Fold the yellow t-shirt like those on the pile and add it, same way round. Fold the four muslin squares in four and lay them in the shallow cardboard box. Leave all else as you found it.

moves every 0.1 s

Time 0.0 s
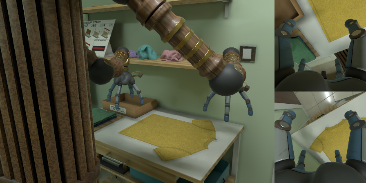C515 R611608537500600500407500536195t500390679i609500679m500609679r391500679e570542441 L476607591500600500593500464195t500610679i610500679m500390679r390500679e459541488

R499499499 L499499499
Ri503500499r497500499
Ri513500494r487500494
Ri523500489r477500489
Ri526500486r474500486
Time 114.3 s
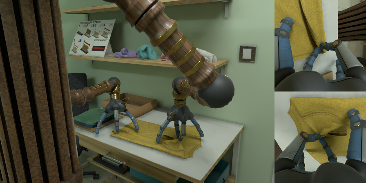C515 R549639529500600500483500599000t500490676i615500677m500509675r378500675e558548427 L465641562507585447511447416000t500510674i616500677m500492673r384500677e400575513

hold
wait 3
R499500500
R500501501
R500502503 L500499501
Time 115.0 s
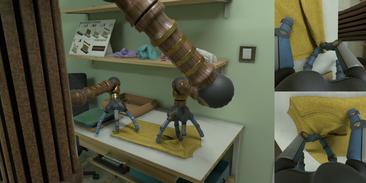C515 R549640529500600500484500599000t500490676i615500677m500509675r378500675e558548427 L465641562507585447511447416000t500510674i616500677m500492673r384500677e400575513

R501502504 Lt500486491m500520485
R501502504 L499499502t500488493m500518488e501499505
R501502503m500492495 L499498502t500491495m500514491r501500500e500499506
R500502502t500504498m500494496 L499498502t500494497i499500500m500509495e501499505
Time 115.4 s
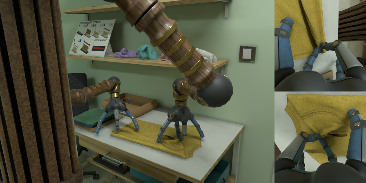C515 R550641531500600500484500599000t500490676i615500677m500509675r378500675e558548429 L465641563507585447511447416000t500510675i615500677m500491674r385500677e400575515

R500502502t500503498m500495497 L500499501t500496498i499500500m500507496e502500505
R500501502t500501500i508500496m500498499r494500496 L500499501t500499499i508500496m500503498r492500496e502500505
Rt500495502i520500489m500505502r483500489 L500498502t500505502i521500489m500495502r483500491e502499505
R499500500t500491503i520500488m500510504r483500488 L499498502t500511504i525500486m500488505r474500484e502499505
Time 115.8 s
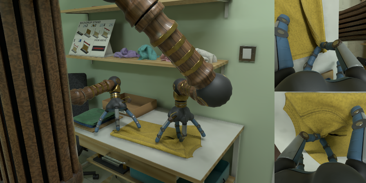C515 R550642531500600500484500599005t500487677i628500670m500511676r367500668e557548430 L466641564507585447511447416004t500513676i629500670m500489675r373500671e400575516

R499500500i516500489r487500490 L499499502t500509504i520500487r482500489e501499505
R499500500t500493501i514500489m500509502 L499499501t500508502i513500490m500489503r487500490
Rt500497500i509500493m500504501r494500495 L499499502t500503500m500495501r493500494
R499500500t500495500i506500495m500505500 L499499502t500504500m500495501
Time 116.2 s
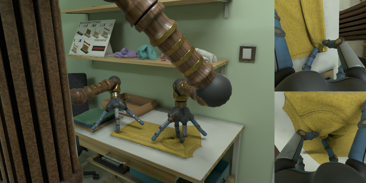C515 R550642532500600500484500599022t500479678i644500659m500521679r363500665e557548430 L466640565507585447511447416026t500523679i645500658m500477679r359500662e400575517

Rt500497500 L499498502
Rt500495500m500505500r494500495 L499498502t500504500m500496500r495500496e499499507
R499499500t500497500 L500498502t500502500m500498500e499499508
Rt500496500m500505500r495500496 L499498503t500503500m500497500e500499507
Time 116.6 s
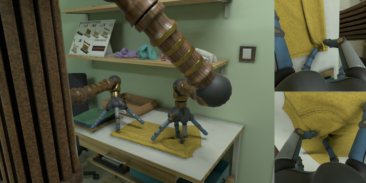C515 R550643532500600500484500599032t500474678i646500657m500526678r358500661e557548431 L466640566507585447511447416033t500526679i646500658m500474679r355500658e399575518

R499499501r495500496 L500498503501501500500r499500499
R500497501 L500496503505504499500t500502500m500498500
R500495501 L501493503509507498500
R500491501r498500498 L502491504511507498500
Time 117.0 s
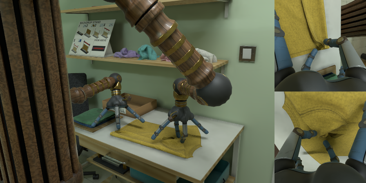C515 R551641532500600500484500599037t500472678i646500657m500529678r356500659e558548431 L466638568505589455504455411037t500529679i646500657m500472679r354500658e399575518

R500487502 L503489505512507498500
R500484502 L503487506511508498500
R500483503 L503487507511508498500
R501484503 L503487507510507499500
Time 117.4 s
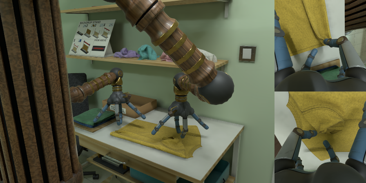C515 R551635534500600500484500599037t500472678i646500657m500529678r356500659e559546431 L468633572503596471493471404038t500529679i646500657m500471679r354500658e397575514

R500485502 L502488505508506499500
R499488502 L501490504506504499500
R499492501 L501493503505503499500
R499495500
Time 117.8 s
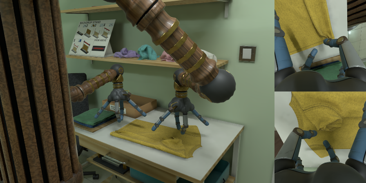C515 R551630534500600500484500599037t500472678i646500657m500529678r356500659e560545432 L469629574503598479486480403038t500529679i646500657m500471679r354500658e397576513

R499498500 L499499500
hold
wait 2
R499498499e503501502 L499499500e502503503
Re504504502 Le502508503
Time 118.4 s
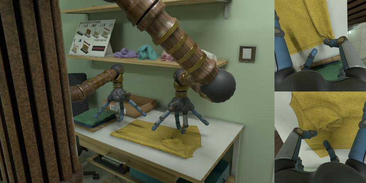C515 R551630534500600500484500599037t500472678i646500657m500529678r356500659e561545432 L469629574503598479487480403038t500529679i646500657m500471679r354500658e397576513

R499499500e504508502 Le503511504
Re503508502 Le503511504
R499500500e503507502 L499500500e503509503
Re502503502 Le502505503
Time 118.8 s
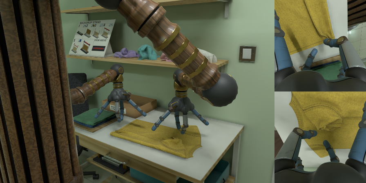C515 R551630535500600500483500599037t500472678i646500657m500529678r356500659e562549431 L469629574503598480487480403038t500529679i646500657m500471679r354500658e397581513

R499499499 L499499499
hold
hold
R500500502501502500500 L504502504502500500500
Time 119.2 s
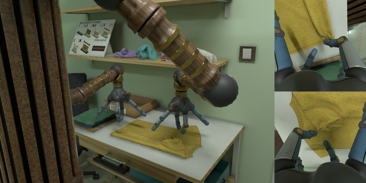C515 R551630534500600500484500599037t500472678i646500657m500529678r356500659e563549431 L469629574503598479487480403038t500529679i646500657m500471679r354500658e397581514

R501500504502505499500 L509503508504501500500
R503501506502508498500 L514504511506501500500
R504501508503510498500 L517506514508501500500
R504502509504511498500 L517506515509501500500
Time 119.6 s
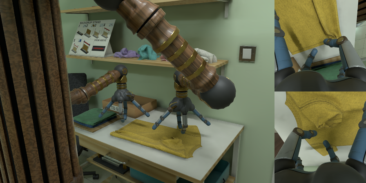C515 R553631537502600503495497600037t500472678i646500657m500529678r356500659e561551432 L475631580502599488485488402038t500529679i646500657m500471679r354500658e400581516

R504502509504511498500 L517505514509502499500
R505501509504511498500 L516505513509502499500
R505501509504511497500 L514506513509501499500
R504503509504511497500 L513505513509501499500
